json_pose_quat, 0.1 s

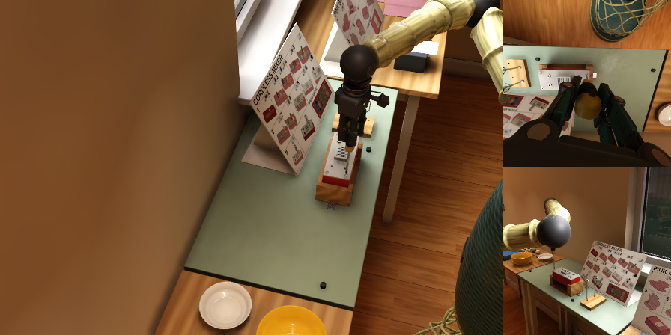R 552 -224 285, -1 0 -100, 13 99 0, 31. Base. Camera 286 888 1393, 31 -60 -74, -91 -42 -4
{"arm": {"position": [0.552, -0.224, 0.285], "rotation": [0.006, -0.063, -0.998, 0.002], "gripper": 0.031}, "base": [0.000, 0.000, 0.000]}

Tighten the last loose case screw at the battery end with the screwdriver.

{"arm": {"position": [0.552, -0.223, 0.284], "rotation": [0.007, 0.155, -0.988, -0.001], "gripper": 0.022}}
